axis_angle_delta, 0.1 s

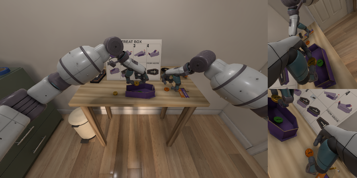R 769 -240 34, 1 1 -100, 86 51 1, 27, tips 24 25 133, 25 91 135, 8 54 93. L 738 -20 82, 8 1 -100, -5 100 0, 15, tips 24 -33 133, 26 -82 135, 9 -55 83. Base. Head 0 40. Camera 257 -1 444, 77 0 -64, 0 -100 0

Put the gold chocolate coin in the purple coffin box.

right position: 0.0 0.0 0.0; rotation: 0.89 -0.45 0.11 0.1; gripper: 2.7; thumb: 0.0 -0.1 0.0; index: 0.0 0.0 0.0; middle: 0.0 0.0 0.0
left position: -0.1 -2.2 -0.9; rotation: -0.09 -0.24 -0.97 1.0; gripper: 1.1; thumb: 0.0 -0.2 -0.1; index: 0.0 0.3 -0.1; middle: 0.0 0.0 0.1
base: 0.0 0.0 0.0
head: -0.1 0.0
